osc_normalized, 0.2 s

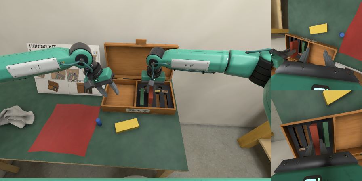R 592 -81 911, 0 2 -100, 5 100 2, 20. L 509 115 988, -3 -36 -93, 4 93 -36, 50. Base. Head 0 48. Camera 135 2 1432, 66 0 -75, 0 -100 0

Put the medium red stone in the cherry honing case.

[0.009, -0.002, -0.129, -0.017, -0.005, -0.006, 0.84, -0.003, 0.005, -0.002, 0.009, -0.006, 0.006, 0.10, 0.000, 0.000, 0.000, 0.000, 0.000]
